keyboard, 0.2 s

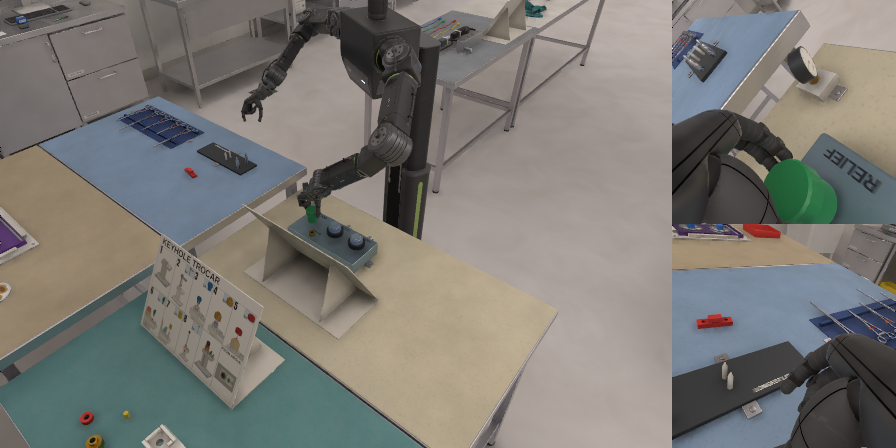R -360 933 1782, -4 88 -47, -100 0 9, 32, tips 13 8 104, 13 70 105, 5 37 62, -8 34 55, -18 33 50. L -102 1055 1328, 1 100 -2, 56 -2 -83, 52, tips 13 -7 104, 20 -72 105, 5 -72 106, -8 -34 54, -18 -32 49. Base. Camera 1154, -1 64 76, 100 2 0

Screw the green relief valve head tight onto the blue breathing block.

L> w2 i1 q13
